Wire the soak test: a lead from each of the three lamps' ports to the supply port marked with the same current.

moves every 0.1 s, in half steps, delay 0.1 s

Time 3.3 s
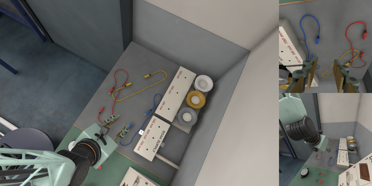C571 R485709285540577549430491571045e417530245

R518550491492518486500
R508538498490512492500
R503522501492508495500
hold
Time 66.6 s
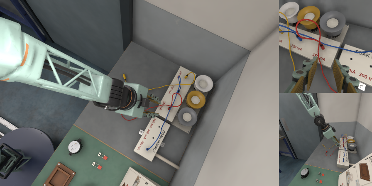C571 R521708305551586508473525407044e417535284

R474486495520526518500
R474488495522526517500
R471488494522526517500
R471490494524524516500
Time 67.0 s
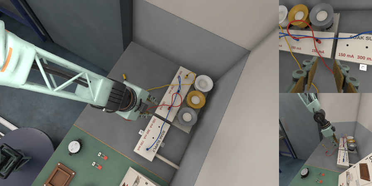C571 R515705304543590512451534420044e415531280

R471490494524524516500
R472490496525524515500
R470492497525524515500
R471494494525522515500
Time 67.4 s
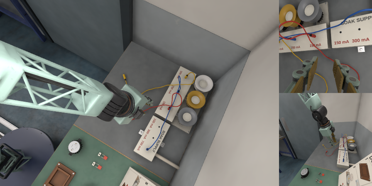C571 R508703304536591521433541438044e413528274

R470496497524522516500
R470496497525524515500
R468498498525524515500
R468500498525522515500
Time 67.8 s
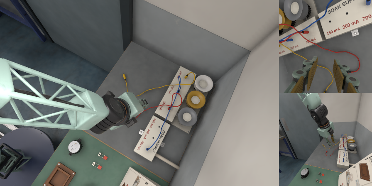C571 R502702303532589532419543460044e413526268

R468502498525522515500
R469502500525522515500
R468504501525522515500
R469508503525524515500
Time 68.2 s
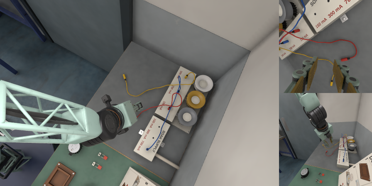C571 R495702303529586543410539483044e413526263

R469510503525524515500
R470512504525524515500
R470516504525524515500
R473518505524524513500
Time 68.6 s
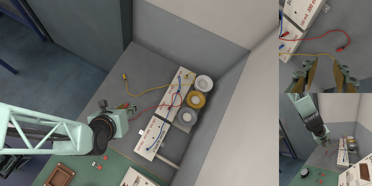C571 R488704304530580552405530508044e416529258

R475524506524524513500
R478526506524526513500
R481528507523526512500
R484530508522526513500
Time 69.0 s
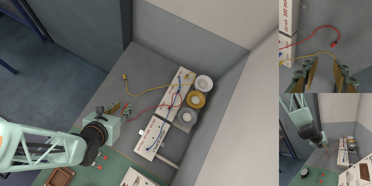C571 R483710306534573559407518532044e421535255

R491530508521528511500
R494532509520528509500
R495530508519526507500
R498526504515522505500
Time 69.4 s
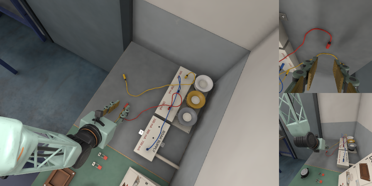C571 R482717307542567562415504553044e427544255

R499518503511516503500
R499512503507510503500
R498504501503506501500
R498500501
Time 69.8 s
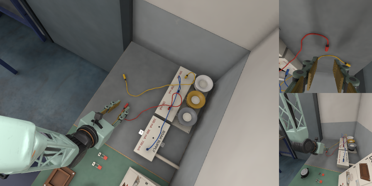C571 R482719308546564561420500560044e430548256

R500500500
hold
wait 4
R500498500
hold
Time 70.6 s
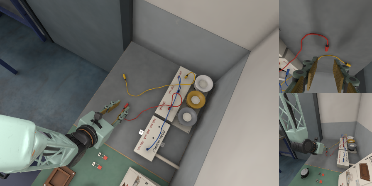C571 R482719308546564561420500560044e430548256

hold
hold
R503506505500500500480
R509516511
R513532518500502500500
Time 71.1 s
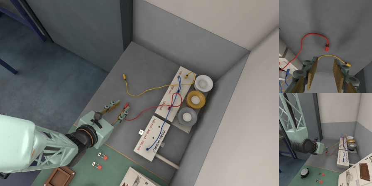C571 R482720308546564561420500560044e430549257

R514546519
R512550516500502500500
R507546508
R501532502
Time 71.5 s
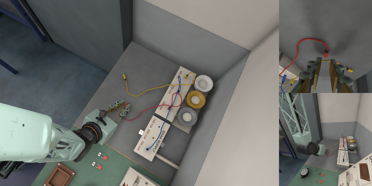C571 R485730312546564561421499561024e436559260

R501520502
R500508500500502500500
hold
hold
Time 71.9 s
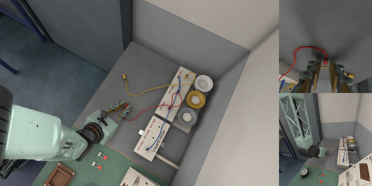C571 R485733312547564561421500561024e437561260

R498502501498500501476
hold
hold
R500502500
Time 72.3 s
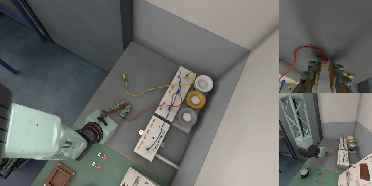C571 R485733312547564560421500561012e437561261

hold
hold
R500498500
R500494500
R502486499499498498500
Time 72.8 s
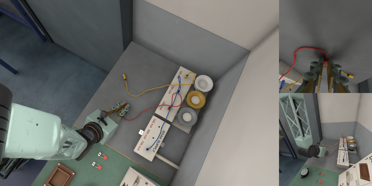C571 R485733312547565560421500561011e437561261

R502474499495494496500
R503464498487488494500
R505458497479480492500
R509454495474476492500
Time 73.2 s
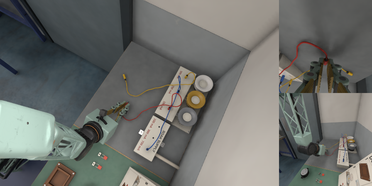C571 R486727312546566559417507556011e432552261

R512452493473476491500
R512454493473476491500
R514456492472476489500
R516458488472478489500
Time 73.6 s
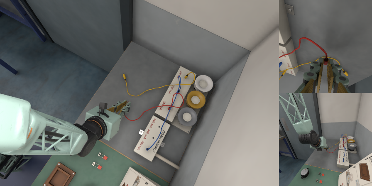C571 R488717310540574554410523536011e423538263

R518458487472478489500
R519462486469478488500
R523466484469480488500
R525472480469480488500
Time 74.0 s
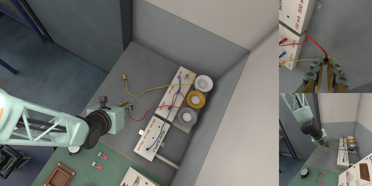C571 R492708307539581544408537513011e415529266

R527476479470480490500
R530482480469482491500
R529486478468482489500
R531490479468482489500
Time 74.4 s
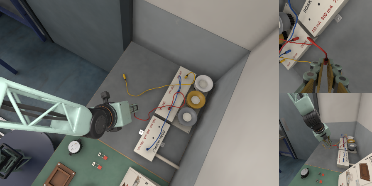C571 R498704303539587531411544490011e411525269

R531496479467482492500
R531500481467482492500
R532502480467482492500
R533504482467482492500
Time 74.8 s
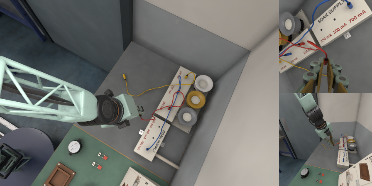C571 R504703298541590516417544466011e411525274

R533508485465482493500
R536506485465482493500
R530512484466482495500
R532512487466482495500
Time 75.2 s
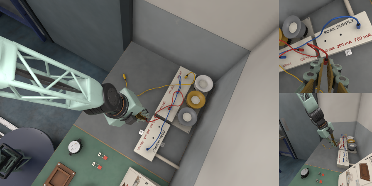C571 R510705294544590503424538447011e413528279

R539514490465484493500
R528520488465484496500
R530520491465482493500
R527524491465482493500
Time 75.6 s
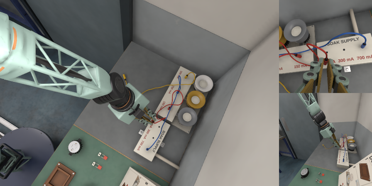C571 R517708291547587487434525429011e416534286

R528524492466482495500
R524524493469486495500
R517520494475488494500
R512516497481490495500
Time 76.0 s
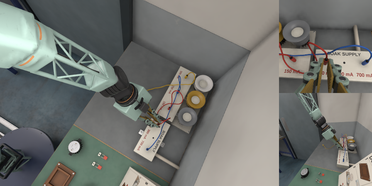C571 R523713289552580472446506416011e421545294

R508512498487494498500
R504508500
R502504499
R499502498500498500500
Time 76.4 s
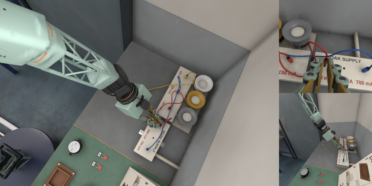C571 R525715288555577468449500414011e422547296

hold
hold
hold
R500506500
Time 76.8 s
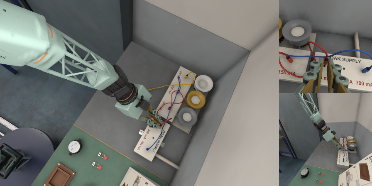C571 R525715288555577468450500413011e422547296

R498512501
R498514501
R500512500
R500514500
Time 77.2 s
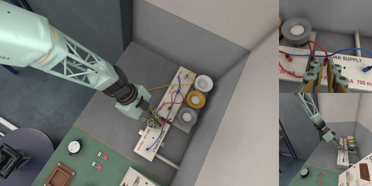C571 R525717288555577468450500413011e423549297

R500516500
R500518500
R500518500
R500524500500500500500
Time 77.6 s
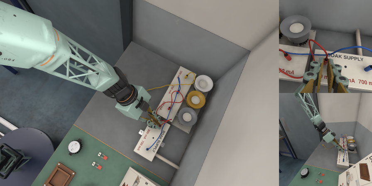C571 R525720288555577468450500413011e425551297

R500528500
R500528500
hold
R499512498
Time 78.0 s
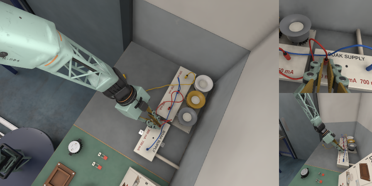C571 R525721288557575467450500413011e425553298

R499504498
R499500498
R500496500
hold
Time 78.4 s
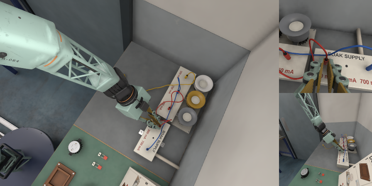C571 R525721288555577468450500413011e425552297

R500496500
hold
hold
R500496500498502501513
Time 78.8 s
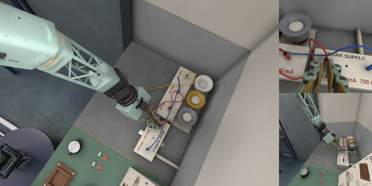C571 R525721288556577469451501413011e425552297

hold
hold
hold
R498500501
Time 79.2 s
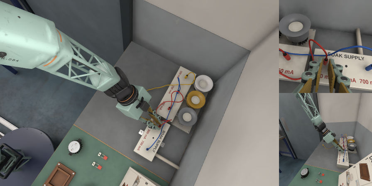C571 R525721288555577468449500414024e425552297

hold
R498498501500498500500
R493494504
R486488508
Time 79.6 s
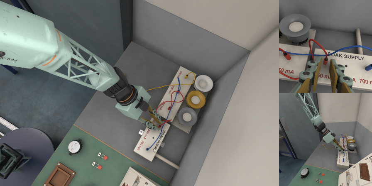C571 R524720288555577468450500413024e424551298

R477480516500498500500
R470474523504498502500
R463468527509498504500
R464466529516500504500
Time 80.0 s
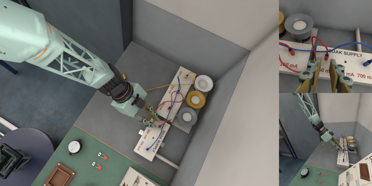C571 R519715293555578471451502413024e419544299

R462470530527506507500
R463472532535508507520
R465472535538510509500
R466476537538510512500
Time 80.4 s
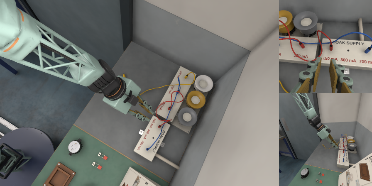C571 R511709299552584485448517417029e412533293

R469478538538508512500
R468482540538508512500
R468486543537510515500
R472488543535508516500
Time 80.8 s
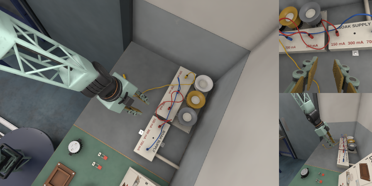C571 R504704308545589504439534428044e408526287

R475490536534508517500
R477494535531508516500
R477498542530506519500
R476498545532508522500
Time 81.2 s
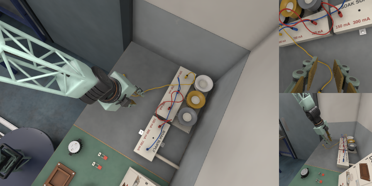C571 R499702317536591521431542441044e408525283

R477500547532508525500
R479502550532506525500
R481508549531506528500
R482510548529506529500
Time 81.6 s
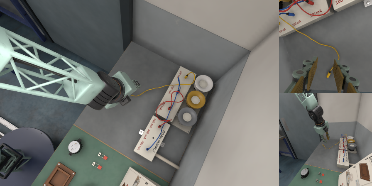C571 R493702328522589539420539455044e412528280

R484514550528506530500
R485520552526504531500
R487526548524504532500
R489534544524504532500
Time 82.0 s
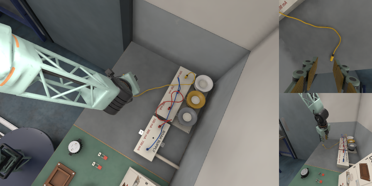C571 R489705339505585553410527465044e421539280

R492540540523504533500
R493544535520502532500
R497542525515502528500
R500536516514502522500
